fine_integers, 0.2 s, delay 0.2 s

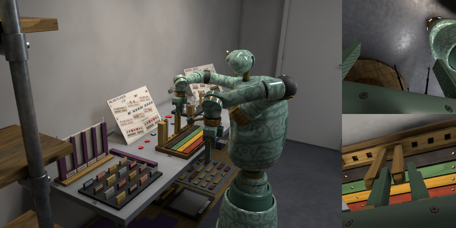R 484 -95 169, 1 -1 -100, -26 -97 0, 26. L 175 564 275, 0 1 -100, 0 -100 -1, 110. Base. Camera 13 1641 839, 27 -90 -35, -96 -29 0
48404,-9527,16871,31114,-4101,221,2580,17531,56371,27472,-31347,-17,-12,11000,0,0,0

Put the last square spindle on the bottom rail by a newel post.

48436,-10418,20952,31035,-4636,220,2580,17532,56366,27472,-31346,-18,-10,11000,2,10,0
